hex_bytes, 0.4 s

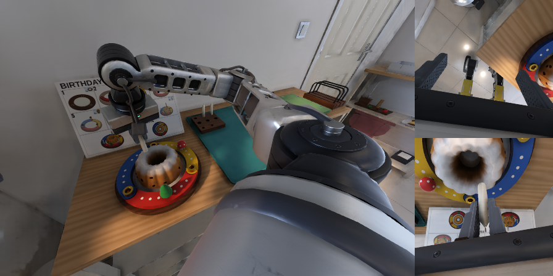R -200 262 316, -20 95 22, -73 1 -69, 14. L -398 199 88, 0 100 0, 58 0 81, 110. Base. Head -54 40. Camera 434, 0 64 77, 100 0 0

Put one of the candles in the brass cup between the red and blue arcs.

9E8BA582A800800800EB3800800800800800800000800800800800800
